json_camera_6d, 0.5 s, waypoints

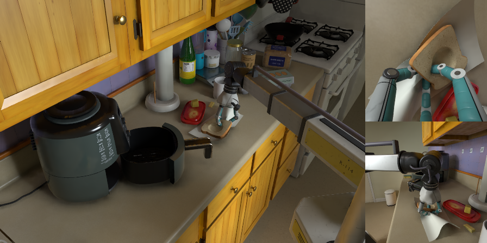R 176 6 1478, -17 90 41, -96 -24 14, 22, tips 0 -20 145, 15 9 144, -17 10 144. Camera 881, 0 -81 -58
{"arm": {"position": [0.176, 0.006, 1.478], "rotation": [-0.223, 0.373, -0.901, -0.961, -0.241, 0.139], "gripper": 0.022, "thumb": [0.000, -0.020, 0.145], "index": [0.015, 0.009, 0.144], "middle": [-0.017, 0.010, 0.144]}}

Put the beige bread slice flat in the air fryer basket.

{"arm": {"position": [0.194, -0.005, 1.492], "rotation": [-0.229, 0.366, -0.902, -0.957, -0.253, 0.141], "gripper": 0.022, "thumb": [0.000, -0.019, 0.145], "index": [0.015, 0.009, 0.145], "middle": [-0.017, 0.010, 0.145]}}
